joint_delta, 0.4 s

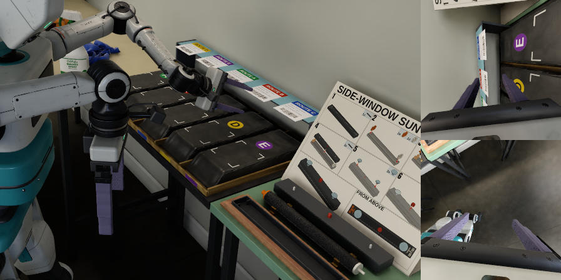R joints -11 123 30 108 -54 93 -149, 365 -352 1151, 0 0 -100, 0 -100 0, 128. L joints 107 46 -124 99 29 -70 25, 673 384 1041, 78 46 -42, -29 -33 -90, 66. Torso joints 385. Base. Camera 509 -1173 1780, 4 87 -50, 100 0 7

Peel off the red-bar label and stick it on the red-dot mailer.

L444486538338504615437500 B500500500
